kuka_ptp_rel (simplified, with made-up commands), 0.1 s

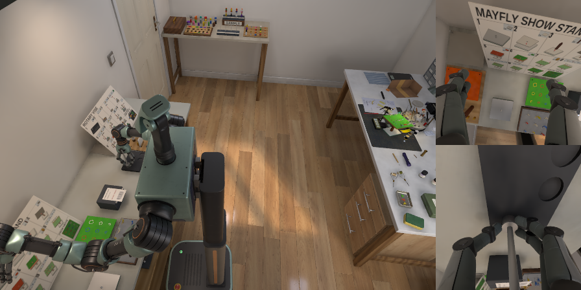R joints 16 34 61 49 -87 164, 460 -449 43, -2 30 -95, -100 3 3, 21, tips 0 -19 145, 12 19 146, -12 19 147. L joints 44 0 84 0 -110 90, 655 237 324, 29 0 -96, 0 -100 0, 126, tips 0 75 145, 12 -74 147, -12 -74 147. Torso joints 891. Base. Camera -131 567 1384, 1 -66 -75, -100 -1 0

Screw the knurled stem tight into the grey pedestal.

R: PTP_REL {A1 2.87, A2 -1.54, A3 -2.84, A4 -4.28, A5 -2.40, A6 -10.60}
R: GRIP(25.4)
R: SET_thumb({thumb_x 0.0, thumb_y -1.9, thumb_z 0.2})
R: SET_index({index_x 0.0, index_y 2.0, index_z 0.1})
R: SET_middle({middle_x 0.0, middle_y 1.7, middle_z 0.1})
